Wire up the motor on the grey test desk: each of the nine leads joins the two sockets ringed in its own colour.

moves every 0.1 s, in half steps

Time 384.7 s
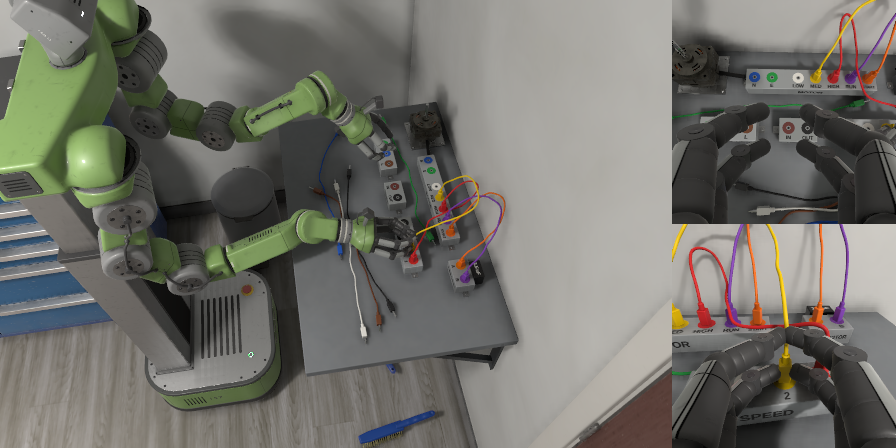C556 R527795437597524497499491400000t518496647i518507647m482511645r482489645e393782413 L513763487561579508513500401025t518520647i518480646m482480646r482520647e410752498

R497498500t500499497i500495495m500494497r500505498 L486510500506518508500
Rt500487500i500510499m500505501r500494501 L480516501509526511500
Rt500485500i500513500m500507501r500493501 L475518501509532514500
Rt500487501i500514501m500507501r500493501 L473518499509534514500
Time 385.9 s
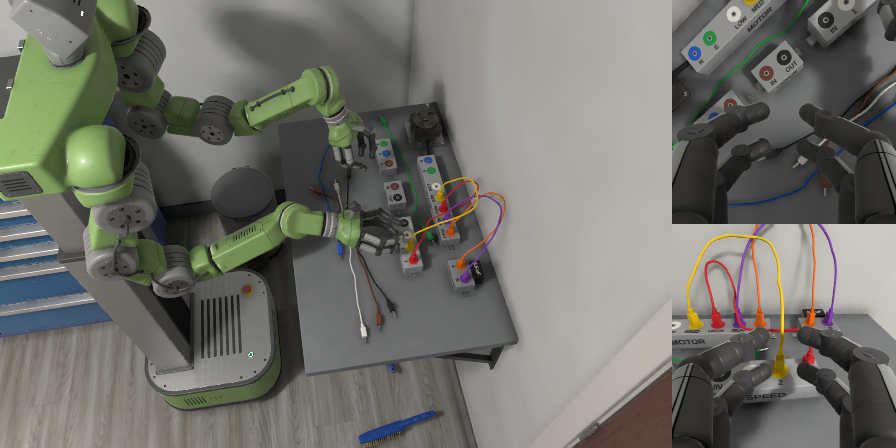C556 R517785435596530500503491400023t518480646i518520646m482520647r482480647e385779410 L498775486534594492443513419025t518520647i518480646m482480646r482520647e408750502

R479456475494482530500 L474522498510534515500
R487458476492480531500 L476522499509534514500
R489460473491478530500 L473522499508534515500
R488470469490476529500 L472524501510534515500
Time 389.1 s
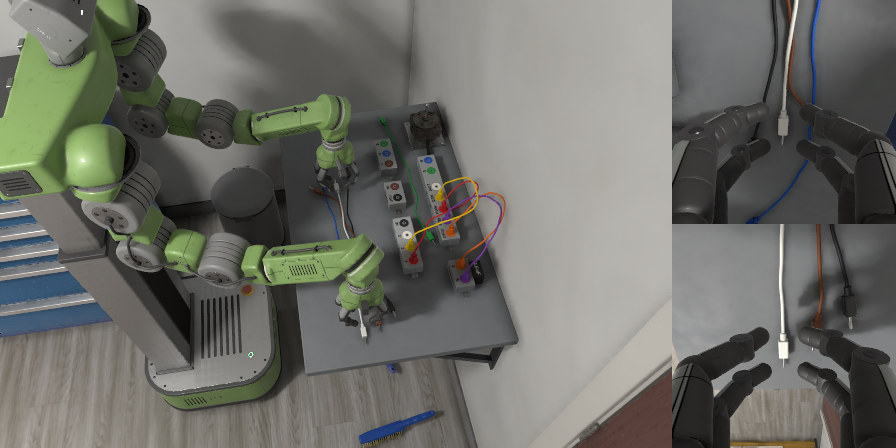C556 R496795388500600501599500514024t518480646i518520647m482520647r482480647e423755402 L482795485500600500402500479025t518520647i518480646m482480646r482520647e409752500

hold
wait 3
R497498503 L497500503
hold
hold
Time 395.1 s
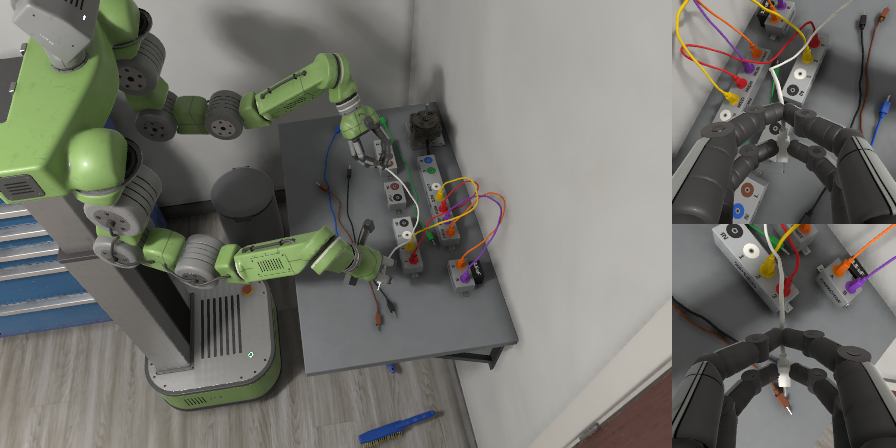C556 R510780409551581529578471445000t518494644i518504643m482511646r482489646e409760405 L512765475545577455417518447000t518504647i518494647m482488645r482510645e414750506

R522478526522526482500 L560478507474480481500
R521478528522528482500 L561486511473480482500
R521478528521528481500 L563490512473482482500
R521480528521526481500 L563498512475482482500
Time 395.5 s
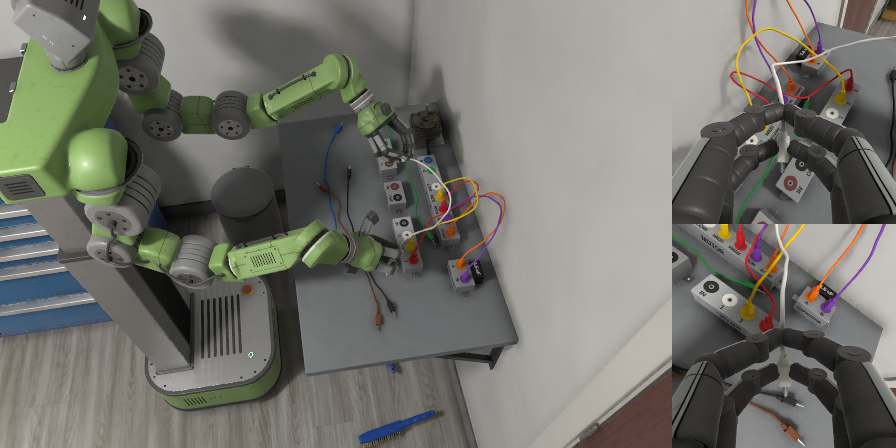C556 R515775415567569529561472426000t518494644i518504643m482511646r482489646e405764407 L527762477560561448427515433000t518504647i518494647m482488645r482510645e417753508

R521480525521528481500 L561504514475480482500
R521480525521528481500 L560510512474480481500
R521480528521526481500 L560518512474480481500
R521480528521526481500 L556528514474482481500
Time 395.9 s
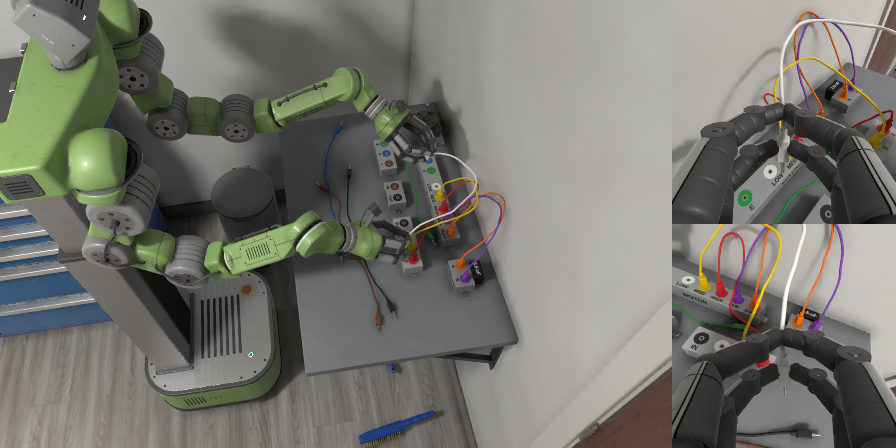C556 R521771420580554524541478411000t518494644i518504643m482511646r482489646e400767409 L541764480574542448439510421000t518504647i518494647m482488645r482510645e419757509

R521480528521528481500 L551538513474482481500
R521480528521528481500 L541550511474480481500
R519480526521528481500 L530560506475482482500
R519482526521528481500 L517568505481486488500
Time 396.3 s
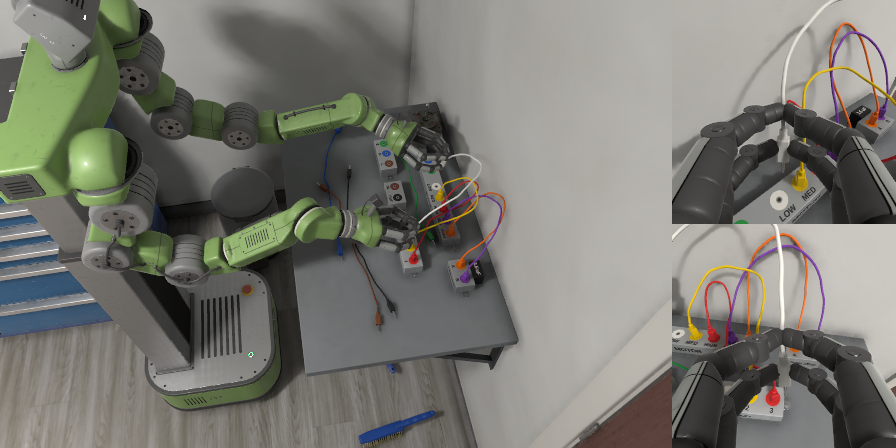C556 R526767426591540513519489402000t518494644i518504643m482511646r482489646e398770411 L550775482585523452450501413000t518504647i518494647m482488645r482510645e420764510

R519480529521528481500 L509566503
R516484526518524484500 L501556501
R513486521515520487500 L500536500
R509490514510514490500 L497518500
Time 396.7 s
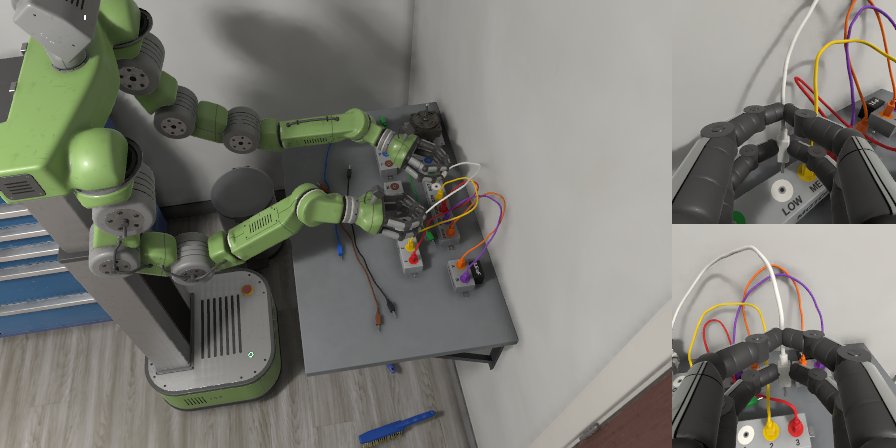C556 R530763431596529501501500400000t518494644i518504643m482511646r482489646e399772413 L551785483586521453452500412000t518504647i518494647m482488645r482510645e420768509

hold
R497498500501502499500
R497498497
hold
hold
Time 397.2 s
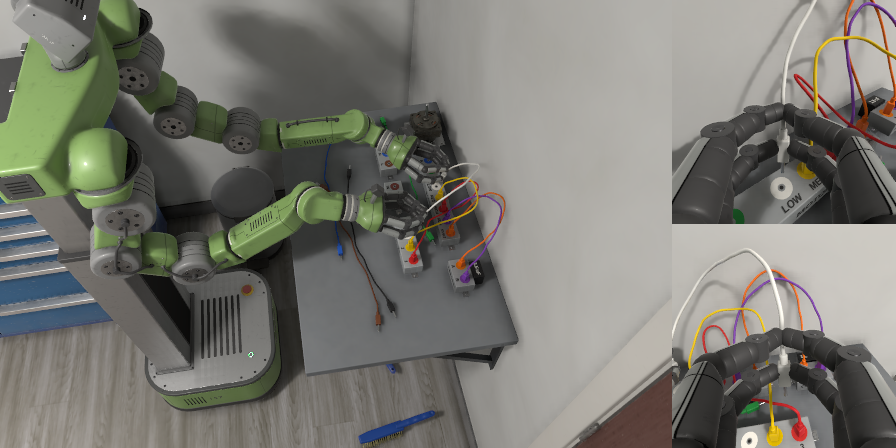C556 R531763431596527500500501400000t518494644i518504643m482511646r482489646e400772414 L551785482586521453452500412000t518504647i518494647m482488645r482510645e420768509

hold
R499498499
hold
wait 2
L496514502
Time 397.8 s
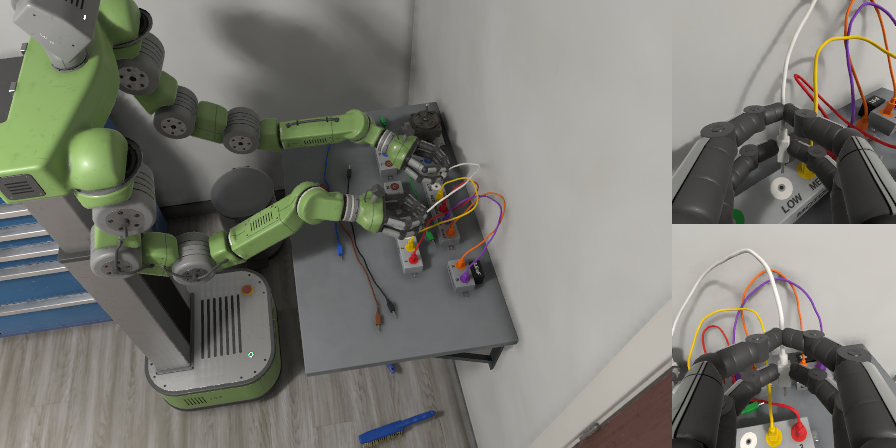C556 R531763431596528500500501400000t518494644i518504643m482511646r482489646e400772414 L551785482586521453452500412000t518504647i518494647m482488645r482510645e420768509

L493528504
L493528504
L496516502
L497512500
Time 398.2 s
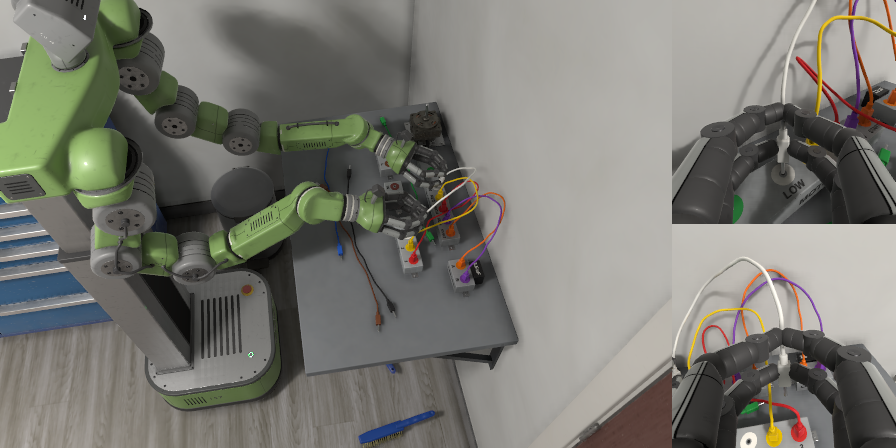C556 R531763431596528500500501400000t518494644i518504643m482511646r482489646e400772414 L550791483586521453452500412000t518504647i518494647m482488645r482510645e419770510

L497510500
L497510500
L494508500
L487506505
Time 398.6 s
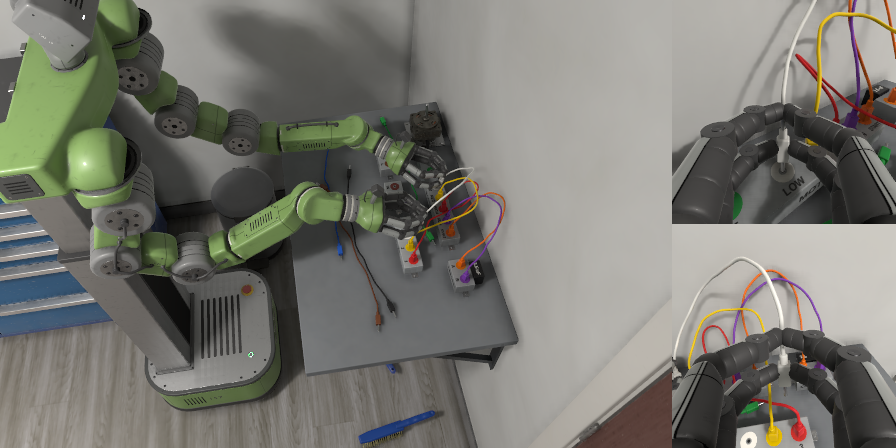C556 R531763431596527500500501400000t518494644i518504643m482511646r482489646e400772414 L550791483586520453452500412000t518504647i518494647m482488645r482510645e419770510

L482506508
L485506505
L490504502
hold
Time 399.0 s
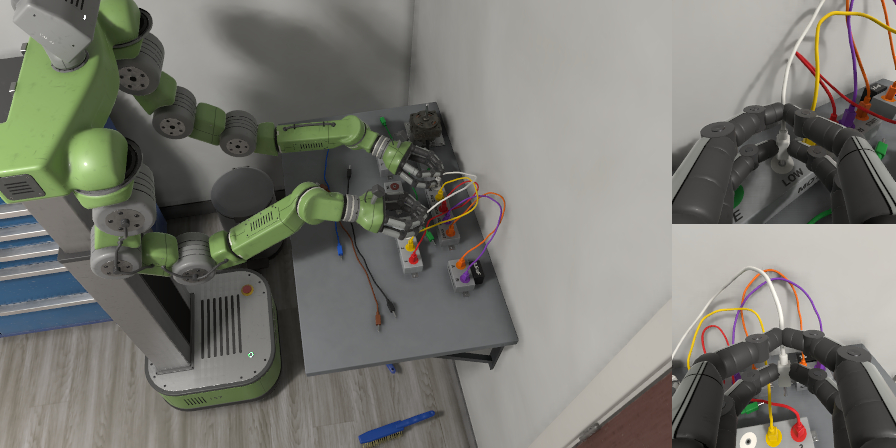C556 R531763431596528500500501400000t518494644i518504643m482511646r482489646e400772414 L548792484586520453452500412000t518504647i518494647m482488645r482510645e417772510

hold
hold
hold
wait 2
L496516502
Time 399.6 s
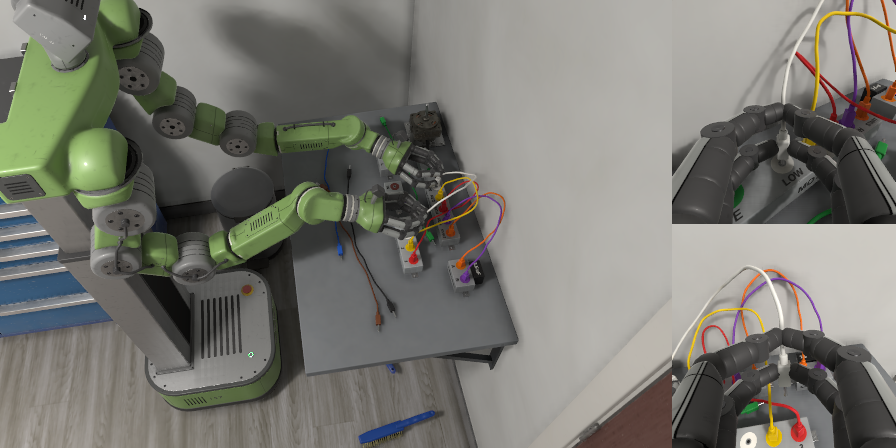C556 R531763431596528500500501400000t518494644i518504643m482511646r482489646e400772414 L548792484586520453452500412000t518504647i518494647m482488645r482510645e417772510

L496528502
Re504510501 L493536502e503502500
L493538502
L494540500
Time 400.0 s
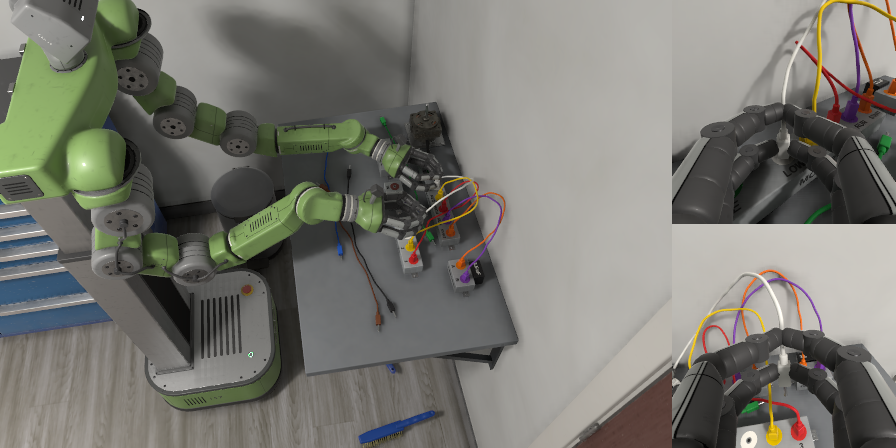C556 R530763431596527500500501400000t518494644i518504643m482511646r482489646e400773414 L548795484586519453452500412000t518504647i518494647m482489645r482511645e418772510

L497534500
L497534500502500504500
hold
Lr500470483
hold
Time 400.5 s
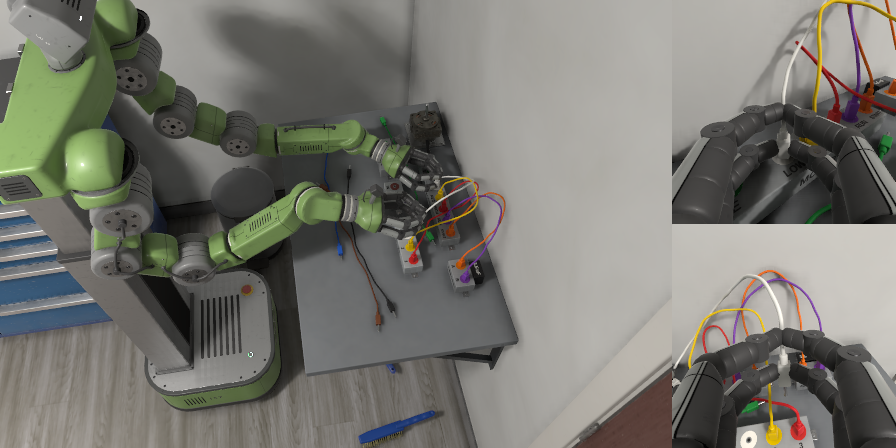C556 R530763431596527500500501400000t518494644i518504643m482511646r482489646e400773414 L548795484587518453452501412000t518504647i518494647m482489645r482511645e418772510

L497530500
L497514500
L497496500
L497494500
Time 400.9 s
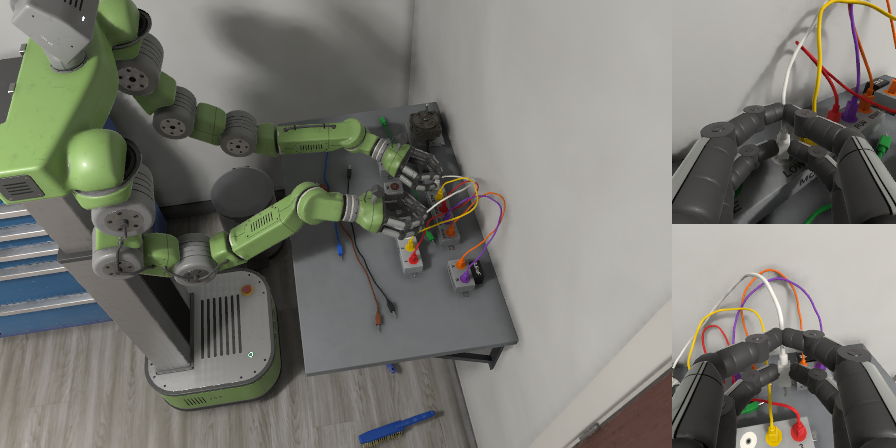C556 R531763431596528500500501400000t518494644i518504643m482511646r482489646e401773414 L548795484586520453452500412000t518504647i518494647m482489645r482511645e417772510

hold
hold
hold
hold
hold
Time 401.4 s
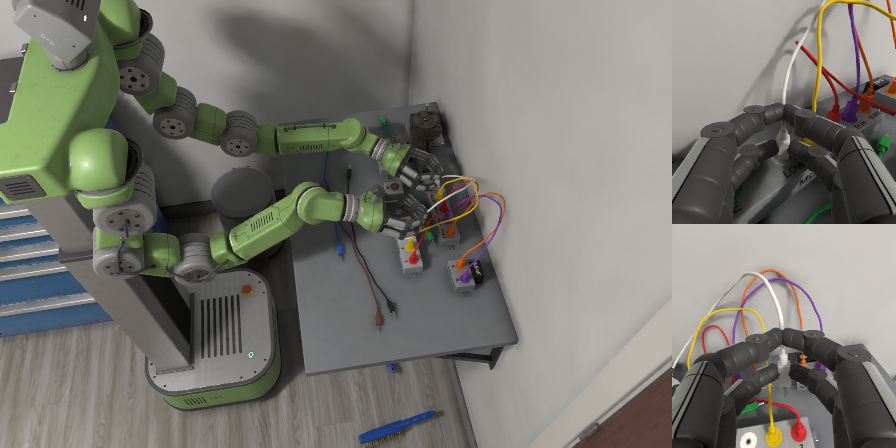C556 R531763431596528500500501400000t518494644i518504643m482511646r482489646e400773414 L548795484586520453452500412000t518504647i518494647m482489645r482511645e417772510

R495498511 L496498502t501476485i500533478m500529484r500471483
R492502526 Lt501484490i500524485m500521489r500478488
R490512548 L497500500t501501497i500504495m500506497r500494497
R488528565 Lt500513500i500490500m500495501r500506501
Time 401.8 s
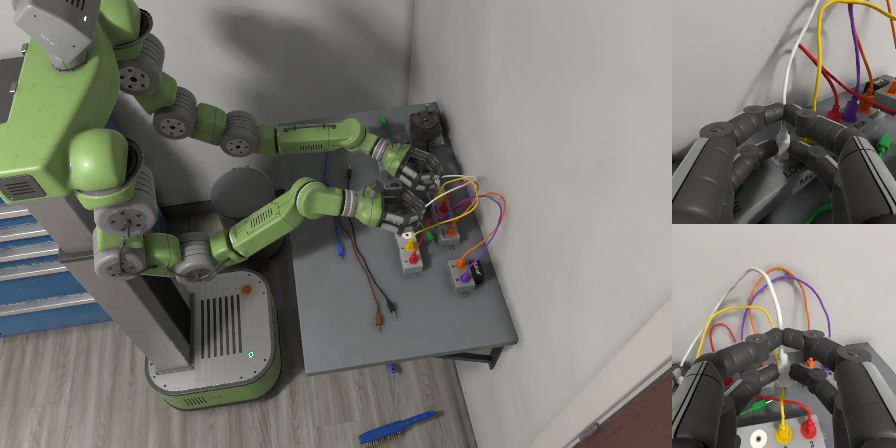C556 R530764436596528500499501400000t518494644i518504643m482511646r482489646e400773415 L548795484586520453452500412000t518505646i518494646m482488645r482511645e417772510

R490556557 Lt500514500i500488501m500493501r500508501
R495578537 L496498502t500511501i500487502m500493501r500508501
R499578518 L492492503i500493501m500496501r500504501
R500564506 L486486506t500501500i500498500m500499500r500501500
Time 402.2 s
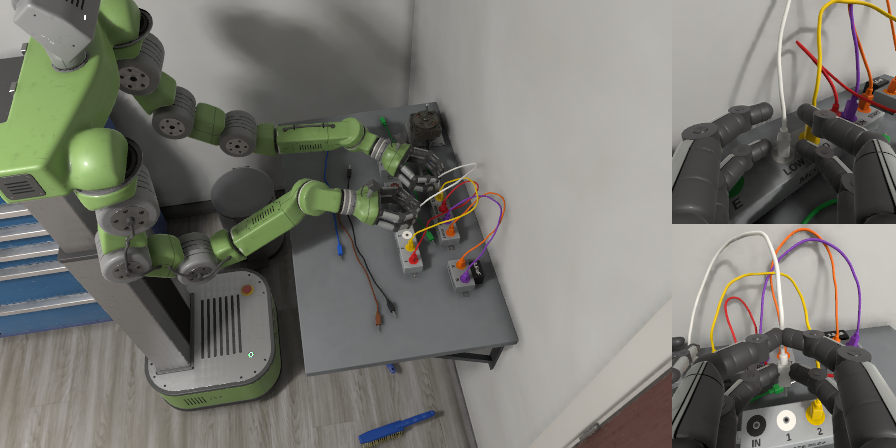C556 R529779445596528500499501400000t518494644i518504643m482511646r482489646e399777416 L547794485586520453452500412021t518519646i518482647m482481646r482519647e416772510

R500540500 L471476511m500501500
R499522499 L457462517501498501500t500502500i500498500m500499500r500501500
R496508499 L450456519502492510500t500502500
R496502499 L450454516503486517500
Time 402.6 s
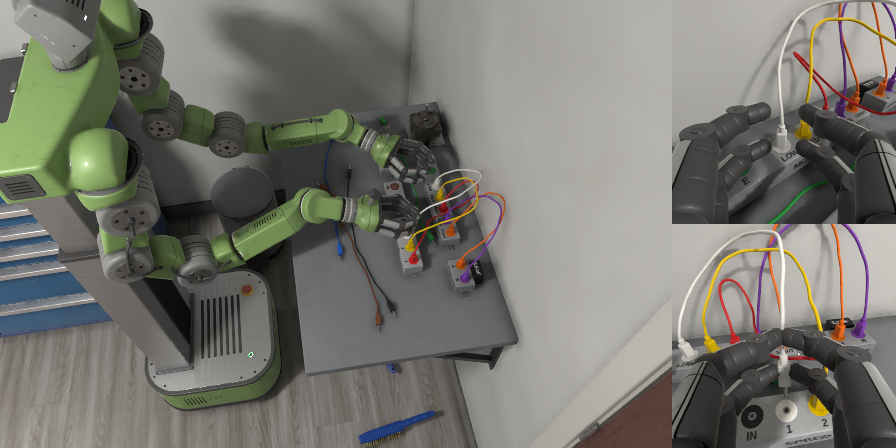C556 R529785445596527500500501400000t518494644i518504643m482511646r482489646e398779416 L539788488587524456455499411024t518520646i518480647m482481646r482519647e408773510

L455456510504480523500
L459458508505476527500
L463458507505476530500
L462460508505474530500
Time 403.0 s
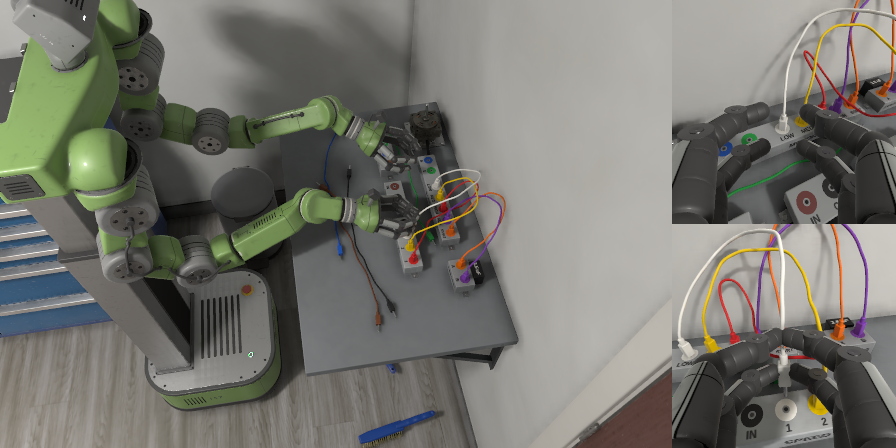C556 R529785445596527500500501400000t518494644i518504643m482511646r482489646e398779416 L530779491586541471470495405025t518520646i518480647m482480646r482520647e400766508

L462460508505474530500
L462460508505474530500
L462462508507474531500
L461462507507474531500e519464485
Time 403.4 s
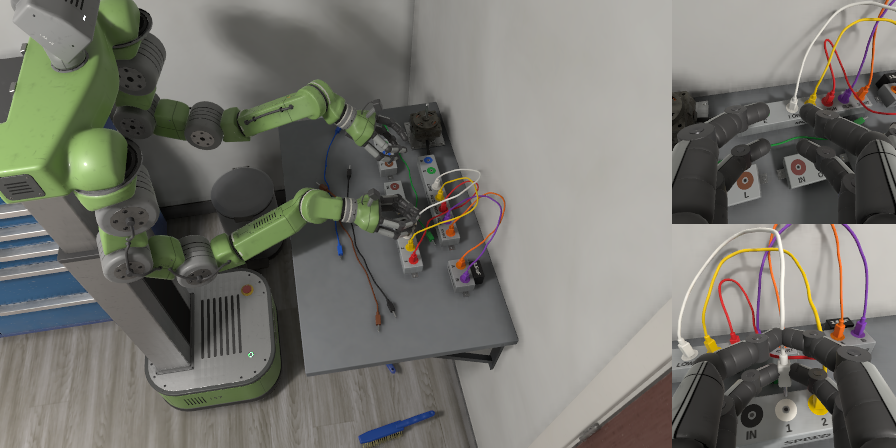C556 R529785445596527500500501400000t518494644i518504643m482511646r482489646e398779416 L522771493579560489491495401025t518520646i518480647m482480646r482520647e399758506

L462462505505474530500e529472486
L463462507505474530500e535474486
L468468505505478527500e536474485
L475474504505484521500e531476488
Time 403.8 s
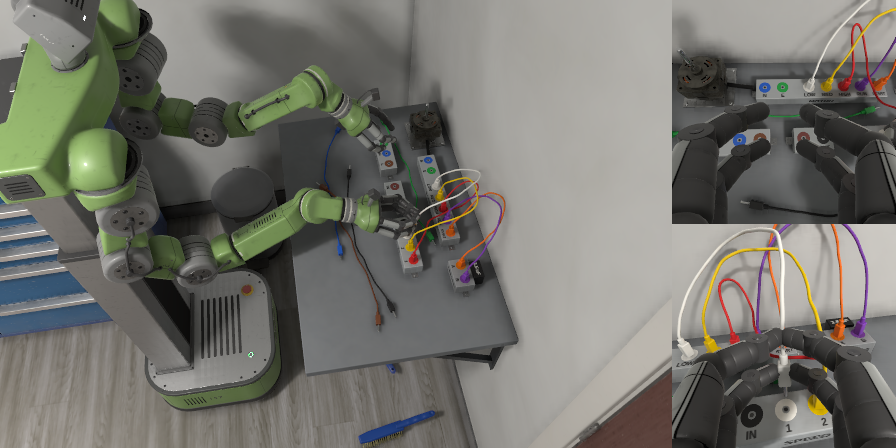C556 R529785445596528500500501400000t518494644i518504643m482511646r482489646e398779416 L514764496566575505510498400025t518520646i518480647m482480646r482520647e405753503

L484486502502492513500
hold
hold
hold
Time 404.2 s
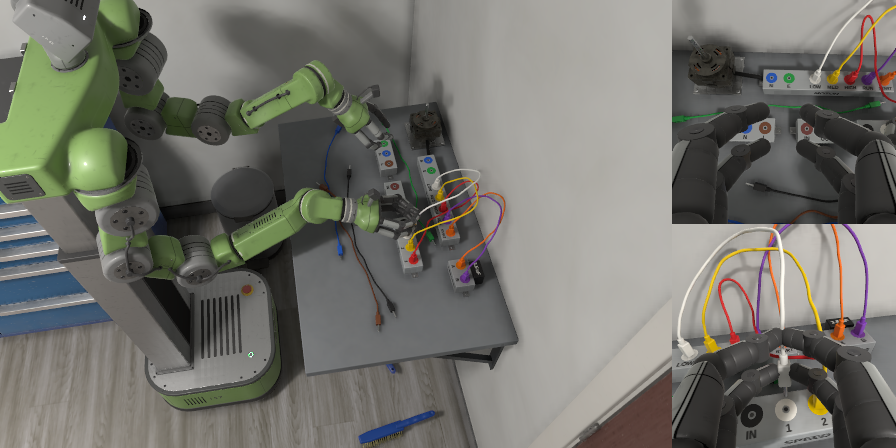C556 R529785445596528500500501400000t518494644i518504643m482511646r482489646e398778416 L512763496561578508513500401025t518520646i518480647m482480646r482520647e407751502

hold
hold
L497500497
hold
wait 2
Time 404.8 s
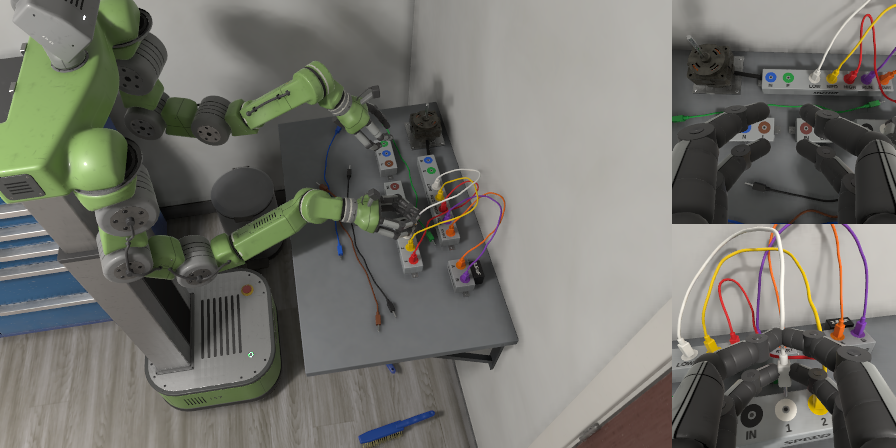C556 R529785445596528500500501400000t518494644i518504643m482511646r482489646e398778416 L512763496561578508513500401025t518520646i518480647m482480646r482520647e407751502

R493514502
R490526502
R493526502
R496518502
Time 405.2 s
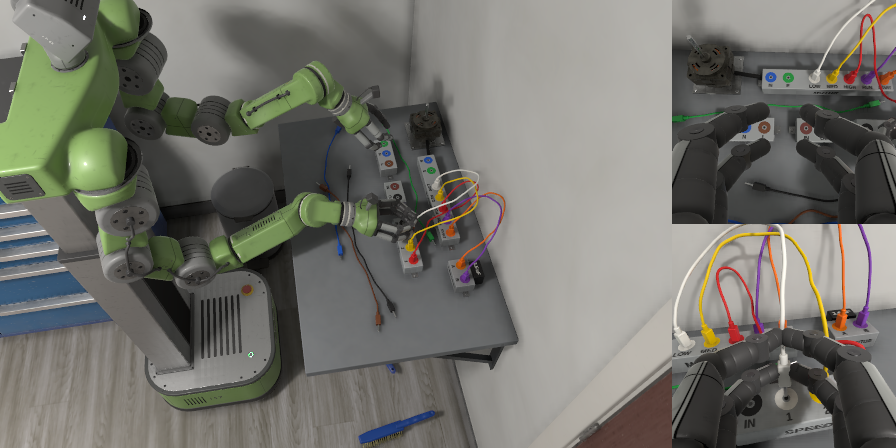C556 R528790446596527500500501400000t518494644i518504643m482511646r482489646e397780415 L512763496561578508513500401025t518520646i518480647m482480646r482520647e407751502

R497512500
R497510500
R497508500
R494506500
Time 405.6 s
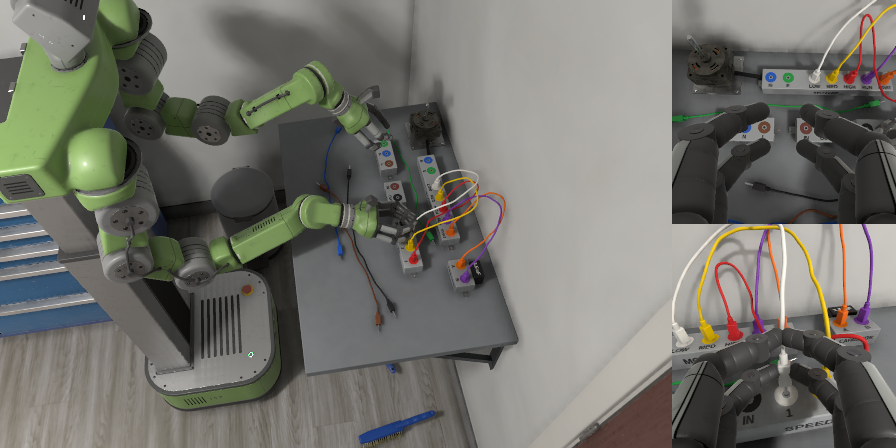C556 R528791446596527500500501400000t518494644i518504643m482511646r482489646e397780415 L512763496562578508513500401025t518520646i518480647m482480646r482520647e407751502

R486506500
R479504499
R484502499
R492502500m500468481
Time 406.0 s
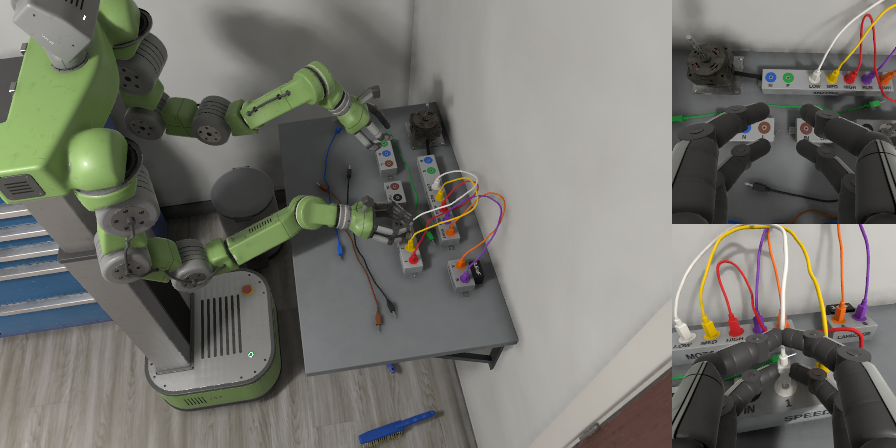C556 R526792445596527500500501400000t518494644i518504643m482511646r482489646e395780414 L512763496561579508513500401025t518520646i518480647m482480646r482520647e407751502

hold
hold
R494516500
R494528500
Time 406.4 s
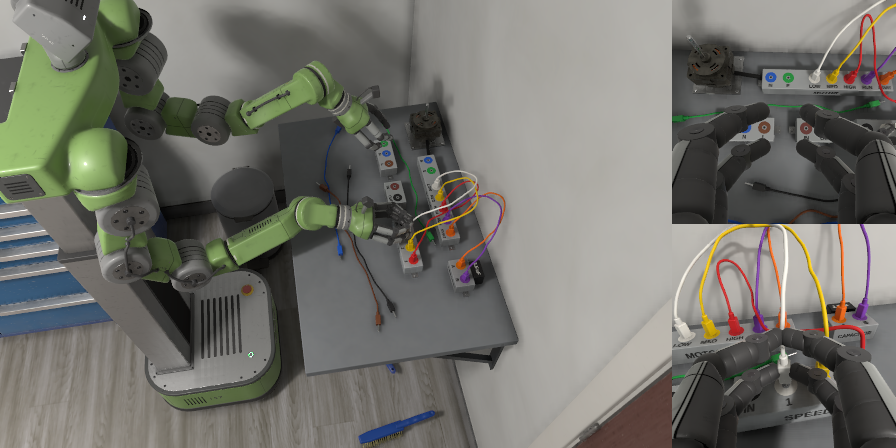C556 R526793445596526500500501400000t518494644i518504643m482511646r482489646e395781414 L512763496561578508513500401025t518520646i518480647m482480646r482520647e407751502

R493534499
R493536499
R494536500
R496534499
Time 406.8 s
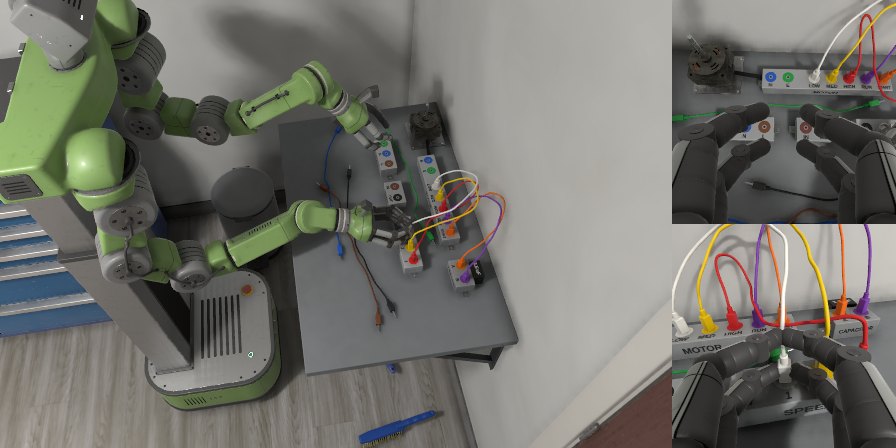C556 R526795445597525500500502400000t518494644i518504643m482511646r482489646e395782414 L511763495562578508513500401025t518520646i518480647m482480646r482520647e407751502

hold
hold
hold
R496514499
R494496500
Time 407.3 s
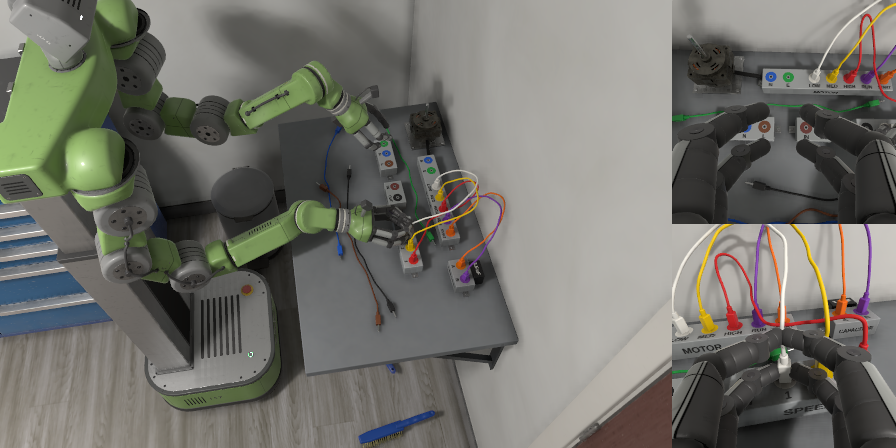C556 R525795445597526500500502400000t519494644i518504643m482511646r482489646e395782414 L512763496562578508513500401025t518520646i518480647m482480646r482520647e407751502

R496494499
R496496502
hold
hold
